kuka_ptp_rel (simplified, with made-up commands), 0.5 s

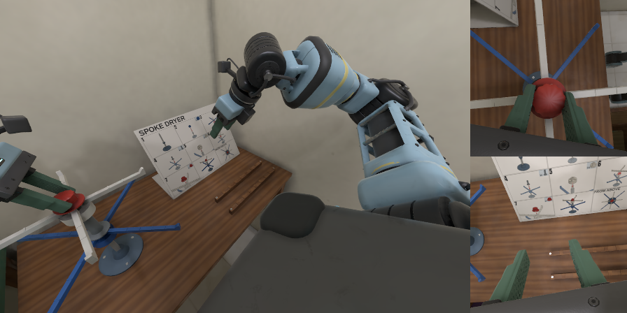R joints 150 78 -95 127 -93 83 45, 469 -348 1084, 54 5 -84, 9 -100 0, 51. L joints 124 14 -78 66 -71 90 -54, 577 7 1033, -13 -39 -91, -95 31 0, 34. Torso joints 382. Base. Head -50 38. Camera 179 -66 1298, 51 -60 -61, -76 -65 0

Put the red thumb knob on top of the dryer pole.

R: PTP_REL {A1 -0.04, A2 -0.01, A3 -0.02, A4 -0.07, A5 -0.01, A6 -0.04, A7 -0.06}
L: PTP_REL {A1 -0.02, A2 -0.29, A3 0.03, A4 -0.62, A5 0.03, A6 0.20, A7 -0.56}
L: GRIP(55.2)
